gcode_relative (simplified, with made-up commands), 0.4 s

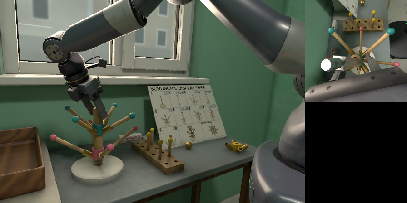R 633 25 201, -10 -49 -86, -98 20 0, 54. Camera 178 499 357, 47 -87 -17, -87 -48 5

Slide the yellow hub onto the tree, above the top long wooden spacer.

G91 G1 X0.0 Y-0.3 Z9.1 A0.0 B0.0 C0.0 S57.6
